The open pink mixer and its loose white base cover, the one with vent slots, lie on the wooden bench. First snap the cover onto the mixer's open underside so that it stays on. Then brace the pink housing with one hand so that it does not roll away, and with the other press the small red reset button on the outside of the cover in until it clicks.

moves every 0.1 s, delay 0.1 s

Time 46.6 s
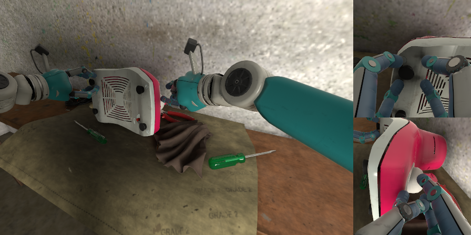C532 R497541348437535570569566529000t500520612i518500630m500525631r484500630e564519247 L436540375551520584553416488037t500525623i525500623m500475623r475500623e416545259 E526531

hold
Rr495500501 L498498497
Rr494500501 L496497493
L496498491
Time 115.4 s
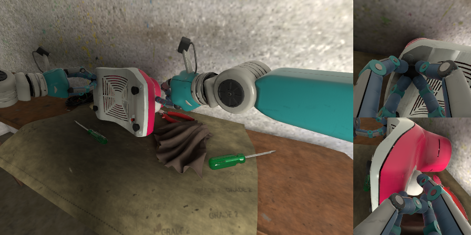C531 R494540347437535570569566529000t500517609i518500630m500526632r482500631e572508254 L435541380566517573537408489012t500514623i516500621m500489621r490500621e407540269 E526531

Rr501500500 L506502503t501468475i460503460m504534472r534504468
Lt501468475i460503460m504534472r534504468
Rm500498500 L506502504t501468475i460503460m504534473r534504468
Lt501468475i460503460m504533473r534504468
Rt500501499r499500500 L507503504t501468475i460503460m504533473r534504468
Rr499500500 Lt501468474i460503459m504533473r534504468
L508502504i461500465m500537463r537500462
L508502505
L508503505
hold
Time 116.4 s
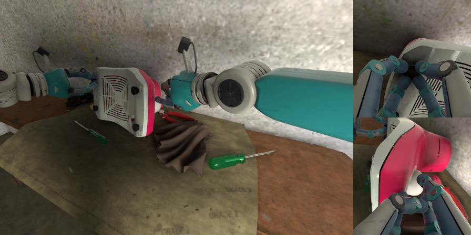C531 R494540347437535570569566529000t500517609i518500630m500526632r482500631e572508254 L435541381566517573537408489011t500514622i516500621m500490621r490500621e407540269 E526531

hold
Rt500501498 L509503505
Rt500501499
L509503506
Rt500501499
L510503506
hold
L511503507
hold
Rt500502499
Rt500501499
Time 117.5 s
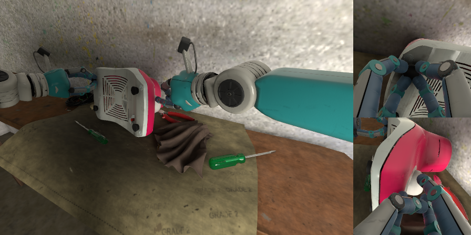C531 R495543351437535569569566530000t500517608i518500630m500526632r482500631e573512258 L436544384565517574536408489011t500515622i516500621m500490621r491500621e409543272 E526531

Rt500502499 L511503507
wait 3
L512503508
hold
Rt500501498
L513503508
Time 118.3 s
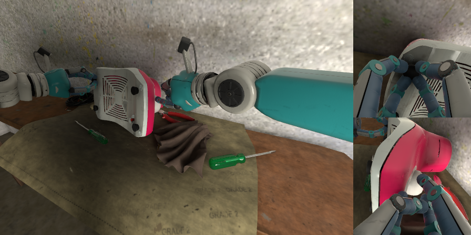C531 R495543351437535569569566530000t500518608i518500630m500527632r482500631e573512259 L436544384565517574537408489011t500514622i516500621m500490621r491500621e409543272 E526531

Rt500501499 L513503509
Rt500501499
hold
L514503509
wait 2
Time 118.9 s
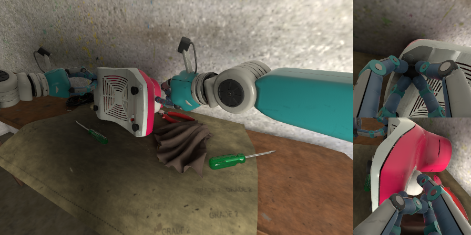C531 R495543351437535569569566530000t500518608i518500630m500527632r482500631e573512259 L436544384565517574537408489011t500514622i516500621m500490621r491500621e409543272 E526531

L512503507
L511503506
L509502504
L508502503
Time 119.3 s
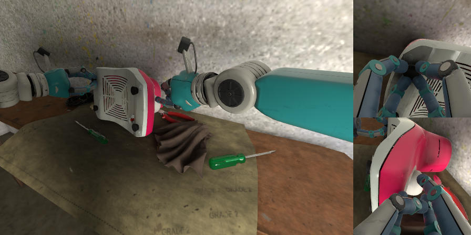C531 R495543351437535569569566530000t500518608i518500630m500527632r482500631e573512258 L436544384565517574537408489011t500514622i516500621m500490621r491500621e409543272 E526531

L506502502
L505502501
L504502500
L503501499
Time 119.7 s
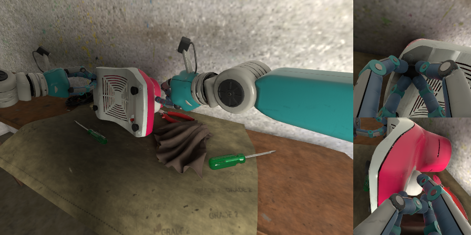C532 R494540348437535570569566529000t500518608i518500630m500527632r482500631e571508254 L435541381566517574537408489011t500515622i516500621m500490621r491500621e407540269 E526531

hold
Rm500497500 L502501498
L501501498
L500500498
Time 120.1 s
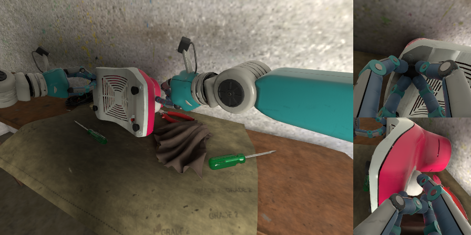C532 R494540347437535570569566529000t500518608i518500630m500527632r482500631e571508254 L435541380566517573537408489011t500515622i516500621m500490621r490500621e407540268 E526531

L500500497
hold
L499499497
hold
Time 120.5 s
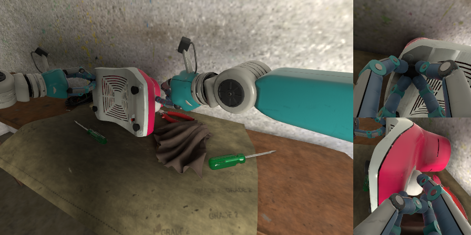C532 R494540347437535570569566529000t500517609i518500630m500526632r482500631e571508254 L435541379566517573536407489011t500515622i516500621m500490621r490500621e407540267 E526531

hold
hold
Lt500470478i464500470m500535468r534500467
Rt500501499 Lt500471481i466500474m500533472r532500471
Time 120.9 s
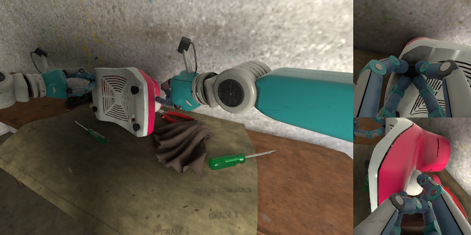C532 R494540347437535570569566529000t500517609i518500630m500526632r482500631e571508254 L435541379566517573536407490011t500515622i516500621m500490621r490500621e407540267 E526531

Rm500498500 Lt500476485i471500481m500528479r527500478
Lt500479489i476500486m500524484r523500484
L500499499t500489495i487500494m500513493r513500493
Rt500500499 Lt500500499i499500500m500501500r501500500
